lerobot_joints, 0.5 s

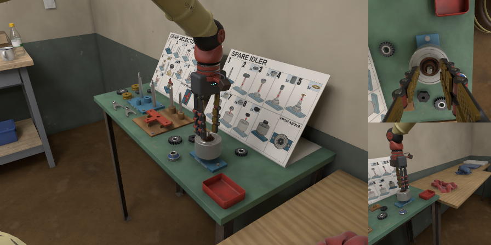R joints 3 35 23 68 0 54 -67, 734 -35 120, 0 0 -100, -90 43 0, 38. Torso joints 264. Camera 67 -419 548, 72 51 -47, 56 -83 -3
{"j1.pos": 2.9, "j2.pos": 34.8, "j3.pos": 23.3, "j4.pos": 67.9, "j5.pos": 0.1, "j6.pos": 53.9, "j7.pos": -67.2, "grip.pos": 29, "t1.pos": 263.9}

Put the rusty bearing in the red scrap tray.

{"j1.pos": 2.9, "j2.pos": 35.5, "j3.pos": 23.7, "j4.pos": 67.8, "j5.pos": -0.1, "j6.pos": 52.9, "j7.pos": -67.2, "grip.pos": 11, "t1.pos": 264.0}
